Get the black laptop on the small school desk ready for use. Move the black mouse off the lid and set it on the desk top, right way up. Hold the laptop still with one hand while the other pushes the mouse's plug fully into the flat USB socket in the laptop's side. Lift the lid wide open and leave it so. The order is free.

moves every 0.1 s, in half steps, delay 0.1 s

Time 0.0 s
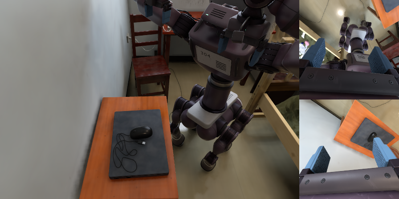C545 R506580457500600500568500427094e468562530 L566578373500600500431500572094e640555334

hold
R498514486500502500500
R495536466500506500500
R490560446500512500500
R487576431500514500500
R485584422500516500500e479502437
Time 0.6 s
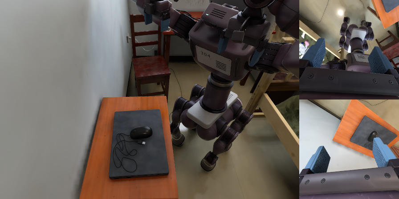C545 R505588449500600500564501423094e466562526 L566578373500600500431500572094e640555334

R486588421500516500500e481502431
R488588419498516499500
R486588418498516499497
R486588418498516499500
R486588418498516499500e484520421
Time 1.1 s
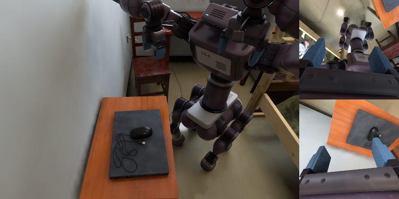C545 R501611429500600501553501415091e461564508 L566578373500600500431500572094e640555334

R488586419497516500500e489522417
R485586419499516502500e492524417
R485588419500516500500
R484588417500518500497
R486588418498518499500
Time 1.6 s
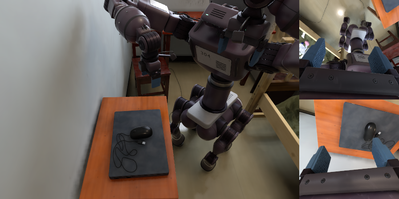C545 R498631411500600501542501409091e458571487 L566578373500600500431500572094e640555334

R486588418497516500500
R485590419497516500500e506544420
R486592421500518500500
R488594429500518500500
R488598439500516500500
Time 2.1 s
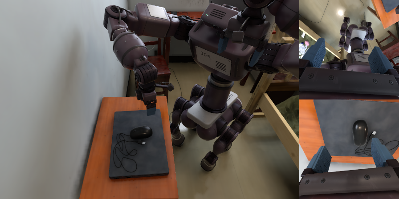C545 R494654391500600501529501404088e458582466 L566578373500600500431500572094e640556333

R492588454497514500500
R494572468497510500500
R496546482499506502500
hold
R500504497
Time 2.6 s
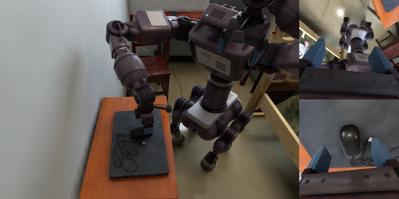C545 R492674381500600501519501402088e460595455 L566578373500600500431500572094e640556333

hold
hold
R487516498500500500497e501504498
R476532495e501514498
R475546494e500526497
R481552496e499532494
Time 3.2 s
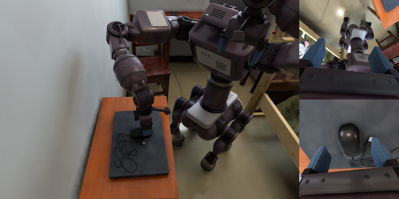C545 R491676380499600501519501402088e461597454 L566578373500600500431500572094e640555334

R490548497e499528494
R496538499498502499500e501522496
R500520500
hold
hold
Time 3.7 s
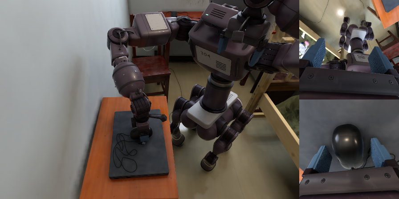C545 R487687380500600500518500402085e461603453 L566578373500600500431500572094e640555334

R500502500500500500469
hold
hold
hold
R500498500
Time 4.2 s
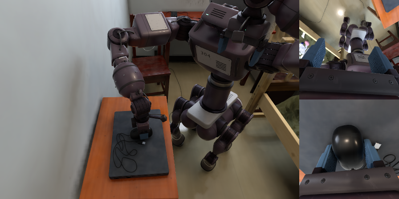C545 R487688380500600500518500402058e461603453 L566578373500600500431500572094e640555334

R500484500
R500466500
R498460499
R500466500
R500480500
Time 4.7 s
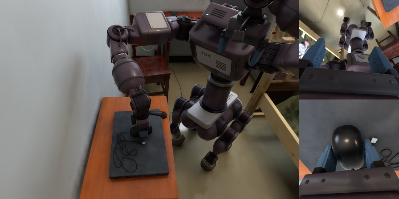C545 R487682380500600500518500402058e460600454 L566578373500600500431500572094e640555334

hold
hold
hold
R505500526502496501500
R514498555502492501500
R520498584500488500500
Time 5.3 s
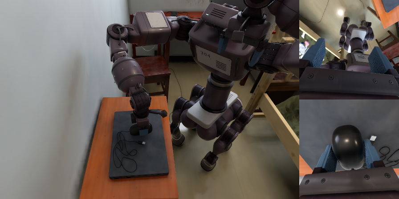C545 R488680381500600500519500402058e460599456 L566578372500600500431500572094e640555334

R523496597500486500500e477478565
R525498605500484500500e477478568
R526498606500484500500e481480570
R525498608501484498500e482486571
R525496608501484498500e485486574
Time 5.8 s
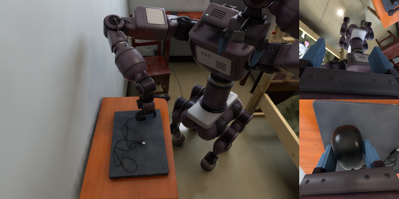C545 R494680405500600500531500405058e454594471 L566579372500600501431500572094e640555334

R525498608500484500500e488490573
R525502605502486501500e492494571
R523520597502488501500e493508560
R521540580500488500500e494522542
R512560548
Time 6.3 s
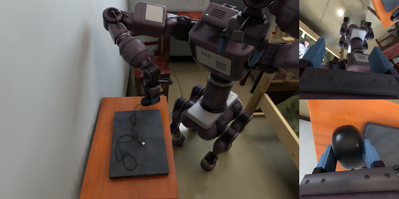C545 R499680429500600500542500409058e451592490 L566578373500600500431500572094e640555334

R503564517
R500552500
R501536498
R500518500500500500500
R500508500
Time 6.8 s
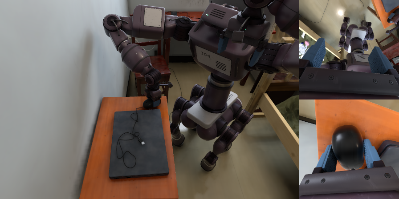C545 R502694437500600500546500411058e450601490 L566578373500600500431500572094e640555334

hold
hold
hold
R500500500500500500520
hold
hold
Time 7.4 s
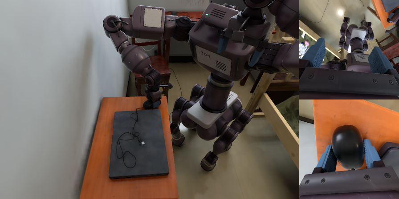C545 R502695437500600500546500411058e450602490 L566578373500600500431500572094e640555334

hold
hold
hold
R500486500
R500460500
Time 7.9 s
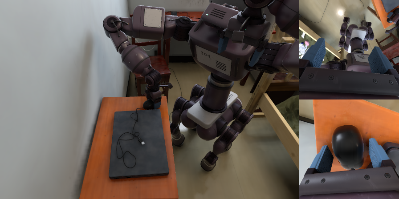C545 R502695437500600500546500411078e450602490 L566578373500600500431500572094e640555334

R498432499e504450518
R498412496e508436523
R493420472500512500494
R483452438500534500500
R476486411503552500488
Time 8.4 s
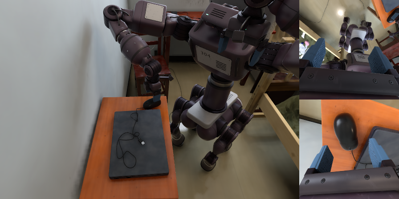C545 R501679435500600500543500410078e451591493 L566578373500600500431500572094e640555334

R471500397503558500500e506506428
R471502394500558500493e509508427
R471502394499556502500e512510427
R471506397500556500494e512516429
R470508396500556500500e517516430
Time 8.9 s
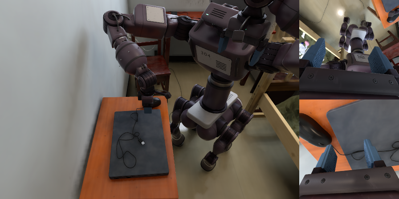C545 R493677408499600501492501400054e453592477 L566578373500600500431500572094e640555334

R470506396500558500494e518518431
R473502395500556500500e524518431
R471504397500556500494e527520430
R470506399499554502500e528520431
R475506412499548502500e527520440
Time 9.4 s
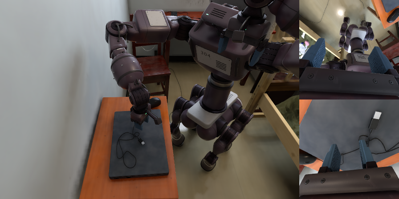C545 R487678385500600501449501414042e459597459 L566578373500600500431500572094e640555334

R481504431500536500500e523516452
R486500458500522500500
R495500484499510502500
R498500496497502500497
hold
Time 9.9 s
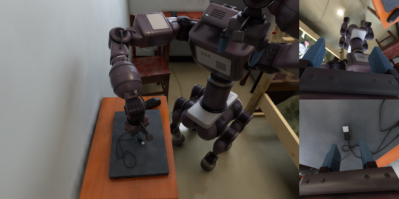C545 R482679370500600501428501431042e463600448 L566578373500600500431500572094e640555334

R500502500500500500500
hold
hold
hold
R499518504500506500496
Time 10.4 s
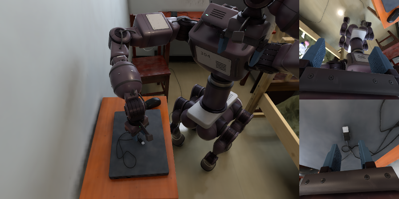C545 R482679370500600500427500431039e463600448 L566578373500600500431500572094e640555333

R498536509500510500495
R500544510500510500500
R501536506500508500500
R502530501
R502526501
